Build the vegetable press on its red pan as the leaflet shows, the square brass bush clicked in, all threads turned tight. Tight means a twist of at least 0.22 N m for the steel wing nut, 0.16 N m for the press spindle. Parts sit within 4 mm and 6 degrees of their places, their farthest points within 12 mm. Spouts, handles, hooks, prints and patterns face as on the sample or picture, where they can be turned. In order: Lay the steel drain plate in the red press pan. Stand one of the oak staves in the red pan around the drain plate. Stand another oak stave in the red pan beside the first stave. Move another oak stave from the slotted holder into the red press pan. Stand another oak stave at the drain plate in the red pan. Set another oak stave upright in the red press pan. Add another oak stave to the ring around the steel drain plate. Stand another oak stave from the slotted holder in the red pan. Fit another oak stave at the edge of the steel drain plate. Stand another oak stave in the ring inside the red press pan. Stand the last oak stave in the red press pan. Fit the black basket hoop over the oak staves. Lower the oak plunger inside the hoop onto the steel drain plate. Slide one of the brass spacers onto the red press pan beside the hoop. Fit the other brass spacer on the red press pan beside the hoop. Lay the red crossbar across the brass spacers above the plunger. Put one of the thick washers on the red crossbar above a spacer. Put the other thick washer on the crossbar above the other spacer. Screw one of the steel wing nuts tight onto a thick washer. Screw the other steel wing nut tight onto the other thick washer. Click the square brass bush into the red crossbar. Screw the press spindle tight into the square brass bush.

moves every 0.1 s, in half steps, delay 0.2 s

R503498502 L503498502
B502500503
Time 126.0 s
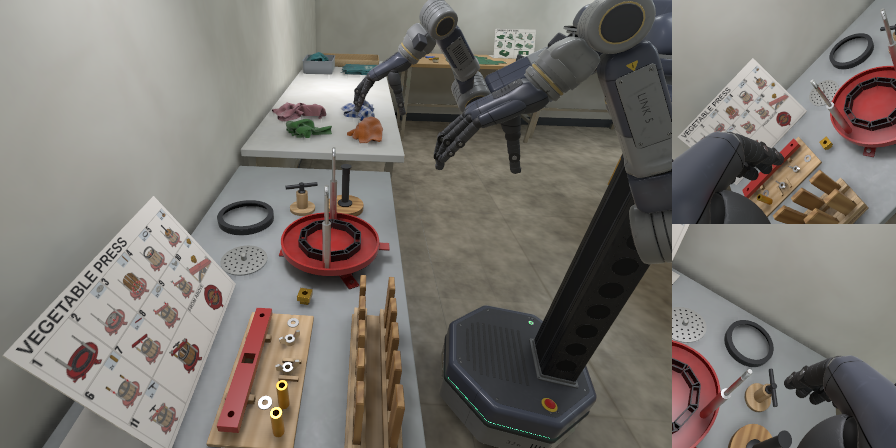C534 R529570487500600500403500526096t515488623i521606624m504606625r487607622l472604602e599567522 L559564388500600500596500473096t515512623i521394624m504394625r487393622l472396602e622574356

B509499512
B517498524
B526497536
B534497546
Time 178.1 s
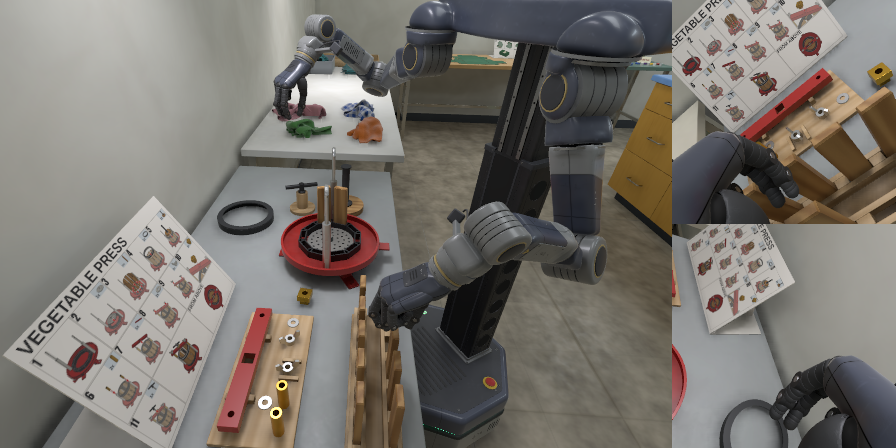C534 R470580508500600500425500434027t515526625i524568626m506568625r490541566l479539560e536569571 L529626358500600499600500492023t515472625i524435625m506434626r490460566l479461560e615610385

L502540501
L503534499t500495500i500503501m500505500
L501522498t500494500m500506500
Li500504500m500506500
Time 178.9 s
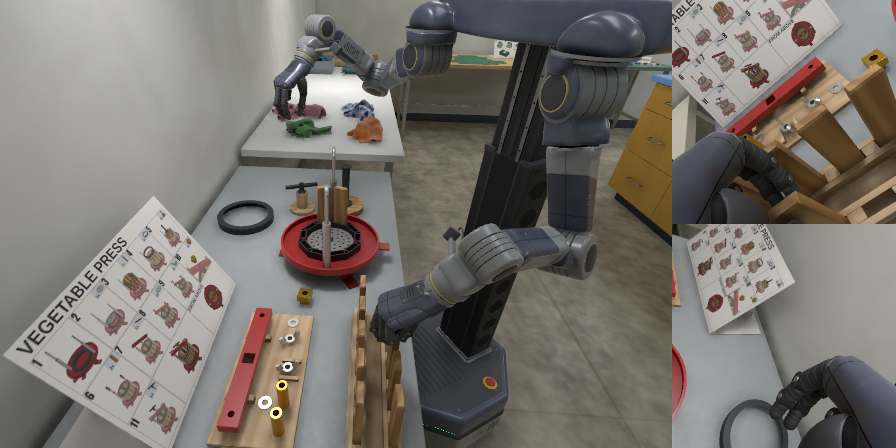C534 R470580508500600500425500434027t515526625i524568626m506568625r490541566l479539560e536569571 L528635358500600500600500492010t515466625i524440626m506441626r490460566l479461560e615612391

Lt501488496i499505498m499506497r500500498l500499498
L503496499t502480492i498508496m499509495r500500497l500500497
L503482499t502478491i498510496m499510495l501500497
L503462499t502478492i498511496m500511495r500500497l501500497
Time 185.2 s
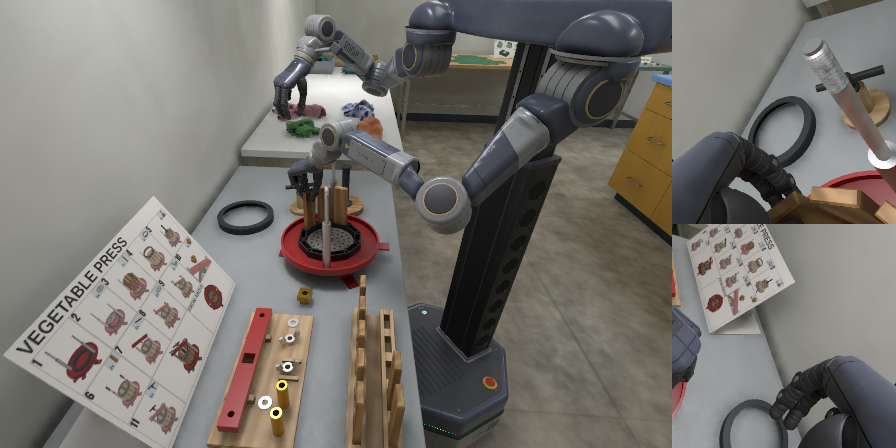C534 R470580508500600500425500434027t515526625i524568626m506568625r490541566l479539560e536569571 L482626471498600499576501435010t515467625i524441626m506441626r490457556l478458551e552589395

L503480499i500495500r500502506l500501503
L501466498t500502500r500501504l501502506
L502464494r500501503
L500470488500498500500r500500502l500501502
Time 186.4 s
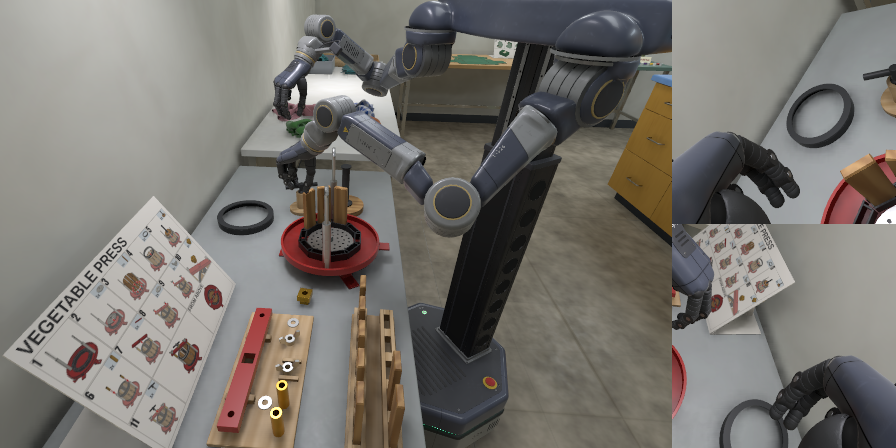C534 R470580508500600500425500434027t515526625i524568626m506568625r490541566l479539560e536569571 L478608450498600500583501444023t515472625i524435626m506434625r490459564l479461559e553585385

L518480397498482499500
L528486396499482497500
L535494396501482498500e551514459
L540500399500484500500
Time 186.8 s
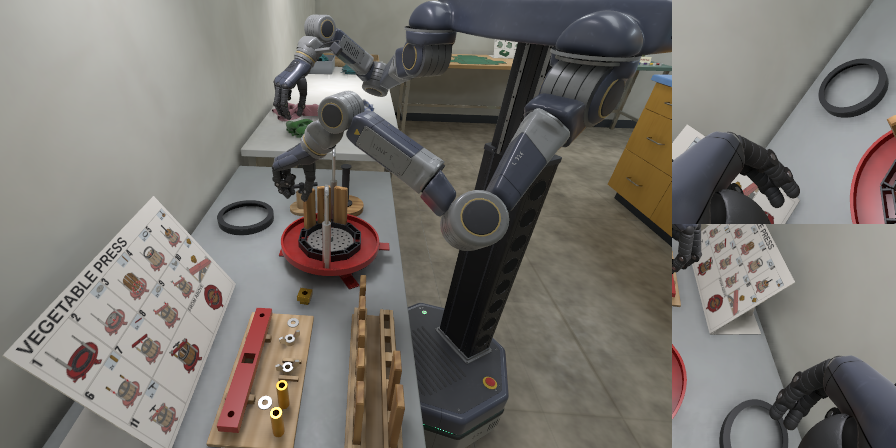C534 R470580508500600500425500434027t515526625i524568626m506568625r490541566l479539560e537569572 L479602428499600499589501455023t515472625i524435626m506434625r490460566l479461560e560585375

L548506402500484500500
L551510404500484500500
L552516407498484499500
L553520408499486497500e568522487
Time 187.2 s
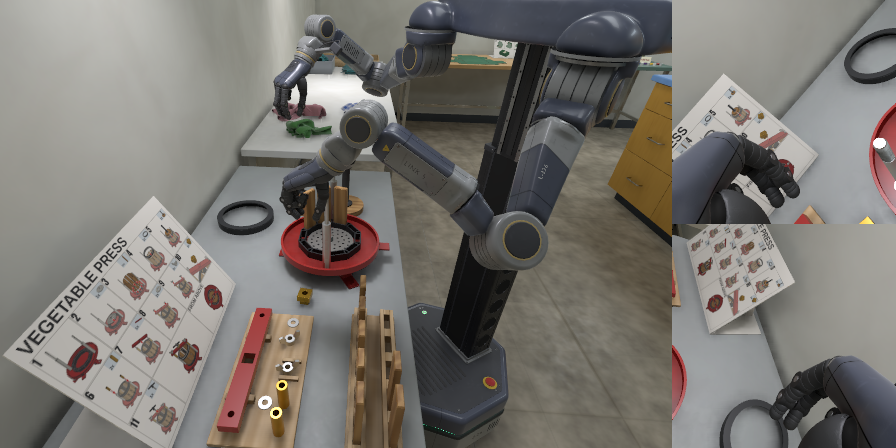C534 R470580508500600500425500434027t515526625i524568626m506568625r490541566l479539560e536569572 L487602406499600500594501467023t515472625i524435626m506434625r490460566l479461560e573590367

L557522410501486498500e569522493
L558524412500486500500
L560528413498488499500
L560530413498490499500
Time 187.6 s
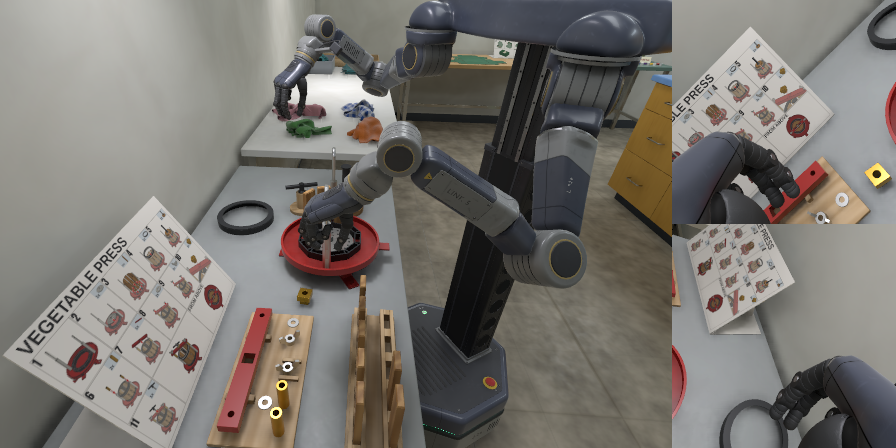C534 R470580508500600500425500434027t515526625i524568626m506568625r490541566l479539560e536569571 L500607383499600500598501479023t515472625i524435626m506434625r490460566l479461560e592598366

L558534416500490500500
L557536418501490498500
L553536423499492497500e543510514
L549534429498494499500e538506511
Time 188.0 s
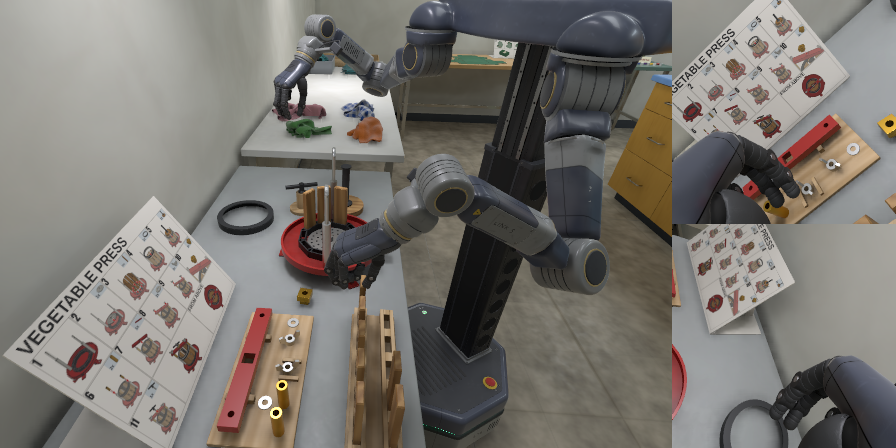C534 R470580508500600500425500434027t515526625i524568626m506568625r490541566l479539560e536569571 L511613367499600500599501486023t515472625i524435626m506434625r490460566l479461560e602602369

L542532439500496500500
L537530448
L529524459500498500500
L524520468
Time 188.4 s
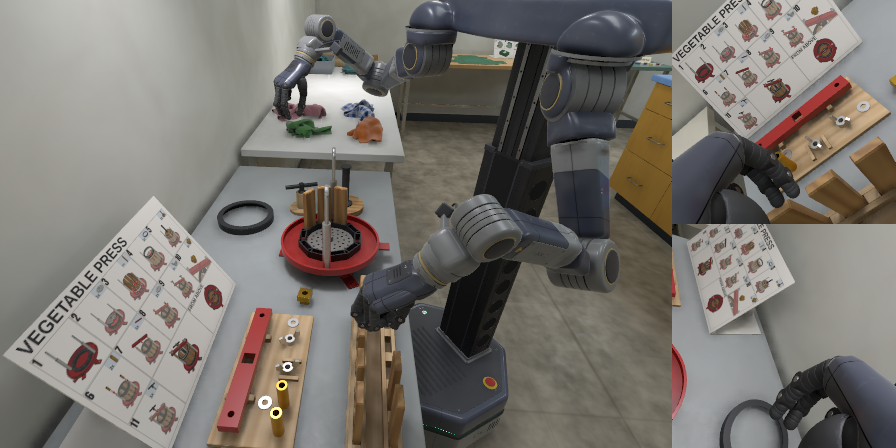C534 R470580508500600500425500434027t515526625i524568626m506568625r490541566l479539560e536569571 L523622350500600500600500491023t515472625i524435626m506434625r490460566l479461560e611605373

L517514478
L512510486
hold
L503500499
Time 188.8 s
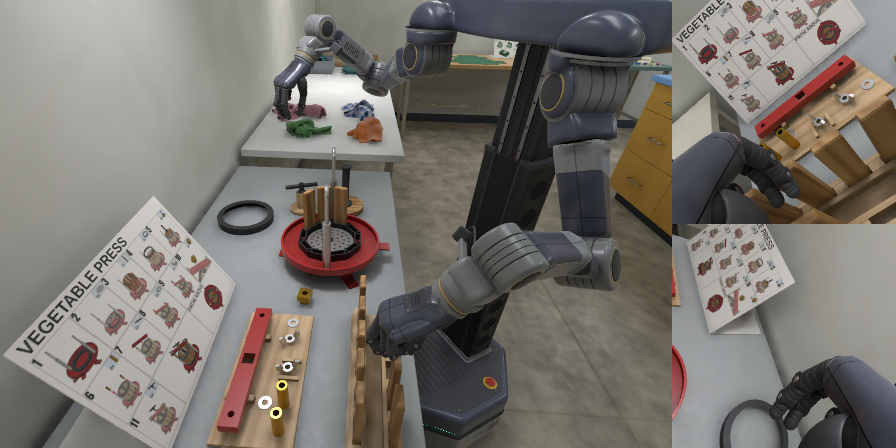C534 R470580508500600500425500434027t515526625i524568626m506568625r490541566l479539560e536569571 L527626344500600500600500492023t515472625i524435626m506434625r490460566l479461560e613605374

hold
hold
L502516501
L503534499
L503540499
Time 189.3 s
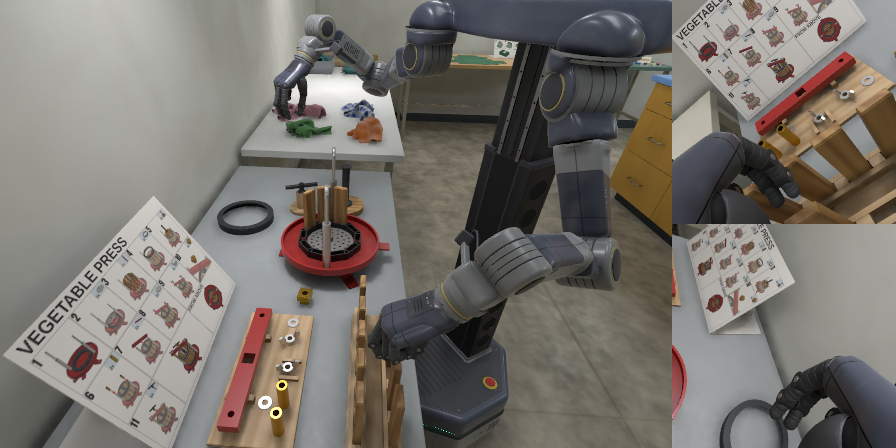C534 R470580508500600500425500434027t515526625i524568626m506568625r490541566l479539560e536569571 L527626343500600500600500492023t515472625i524435626m506434625r490460566l479461560e613605374

L500536500t500494499i500506499m500503500
L500522500m500504500
L502508501t500494500i500506500
Lt500496500i499504500m500504500
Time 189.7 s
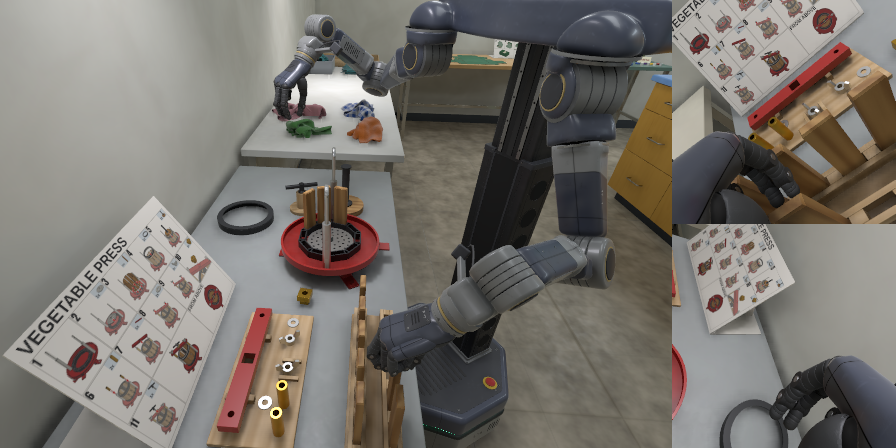C534 R470580508500600500425500434027t515526625i524568626m506568625r490541566l479539560e536569571 L527634343500600500600500492021t515471625i524436626m506434625r490460566l479461560e613607378

L503500499t500497500i499504500m500504500
L503502499i500502500m500504500
Lt499500500i500501500m500504500
Lm500502500
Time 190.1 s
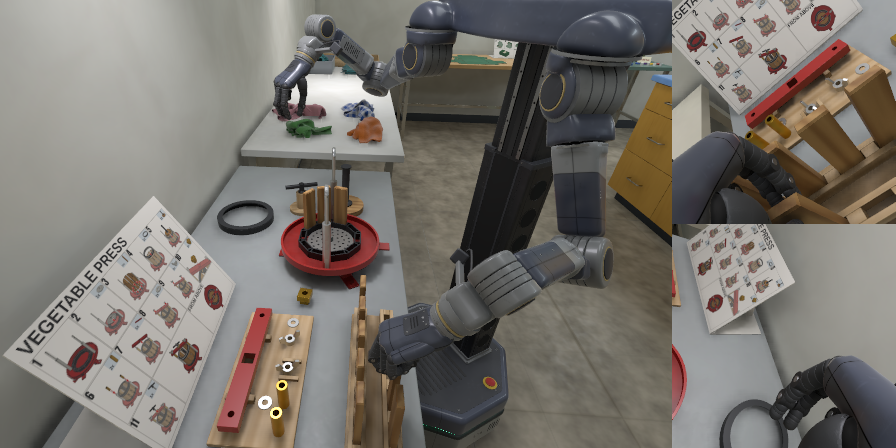C534 R470580508500600500425500434027t515526625i524568626m506568625r490541566l479539560e536569571 L527635343500600500600500492010t515466625i524442626m506440625r490460566l479461560e613608379

L502496501t500492498i499505499m500502499r500500499l500500499
L502480501t502483494i498508497m500505497r500500497l500500497
L502464501t503478492i498511496m500508496
L502460501r500500497
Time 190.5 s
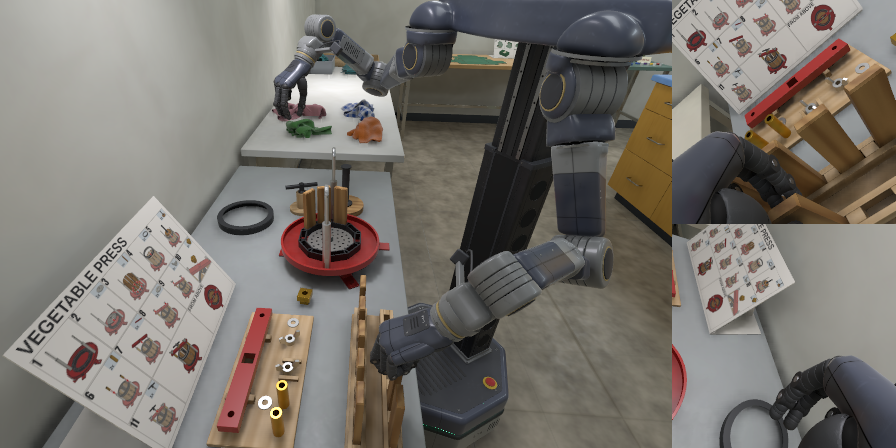C534 R470580508500600500425500434027t515526625i524568626m506568625r490541566l479539560e536569571 L527636343500600500600500492010t515467625i524442626m506442625r490460566l479461559e613608379

L502466501500502500500i498511496m500509496r500500497l501499498
L504476508500508500500l501499498e504490483
L509482515500514500500m499509496r500500497l501499498
L512482525500522500500r500499497l500500498
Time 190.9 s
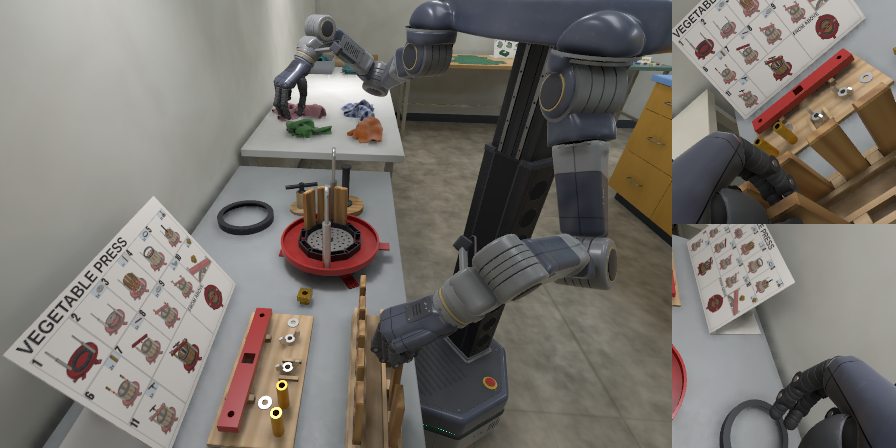C534 R470580508500600500425500434027t515526625i524568626m506568625r490541566l479539560e536569571 L527628343500600500600500491007t515464624i524443626m507442625r490460562l479460556e613605375

L513480535500530500500
L514476540500536500500r500499497l500500498
L515474543500538500500
L512474547500538500500
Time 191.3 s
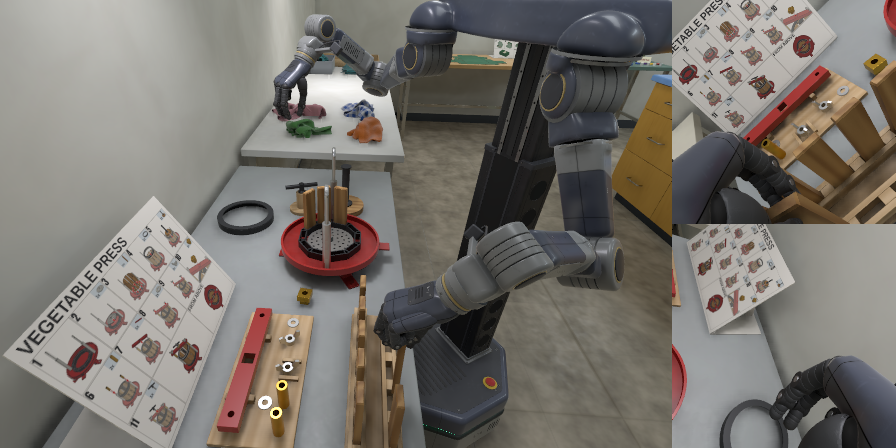C534 R470580508500600500425500434027t515526625i524568626m506568625r490541566l479539560e536569571 L529624348500600500597500476007t515464624i524443626m506442625r490459559l479460554e614605374

L511476548500538500500r500499499l500499498
L510474550500538500500
L509474552503536499500
L508474553503536499500r499499499e490486479
